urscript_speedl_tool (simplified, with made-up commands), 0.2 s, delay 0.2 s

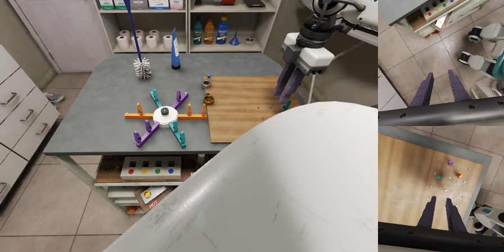R 292 350 416, 0 100 0, 14 0 -99, 27. L -328 273 17, 0 100 0, 95 0 -33, 40. Base. Head -42 50. Camera 450, 0 77 64, 100 0 0

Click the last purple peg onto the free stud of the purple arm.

right: speedl(in_tool([0.197, 0.031, 0.034, -0.01, 0.03, -0.06]), a=5)
right: rq_move(202)
left: speedl(in_tool([0.000, 0.000, 0.000, 0.00, 0.00, 0.00]), a=5)
left: rq_move(175)
set_base([0.000, 0.000, 0.00])
set_head([0.00, 0.00])
